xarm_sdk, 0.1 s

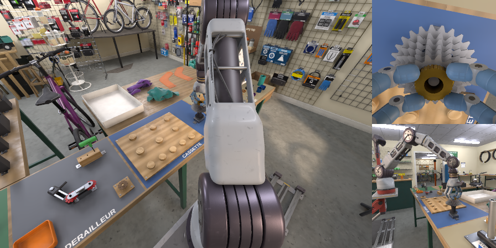R 695 -459 123, 0 0 -100, -98 -19 0, 26, tips 18 -22 130, 18 20 130, -18 18 130, -18 -18 130. Base. Camera 212 132 631, 54 -52 -67, -70 -72 0
arm.set_servo_cartesian([694.9, -459.5, 122.7, 179.9, 0.1, -79.2])
arm.set_gripper_position(176)
arm.move_thumb(17.8, -21.6, 130.1)
arm.move_index(18.4, 20.5, 130.1)
arm.move_middle(-18.4, 18.1, 129.7)
arm.move_ring(-18.4, -18.3, 130.3)
base.move(0.0, 0.0, 0.0)

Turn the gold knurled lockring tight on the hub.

arm.set_servo_cartesian([696.6, -459.8, 122.7, 179.9, 0.1, -90.4])
arm.set_gripper_position(76)
arm.move_thumb(18.1, -7.3, 122.3)
arm.move_index(18.4, -3.7, 115.1)
arm.move_middle(-18.4, -3.1, 117.2)
arm.move_ring(-18.4, 4.2, 115.4)
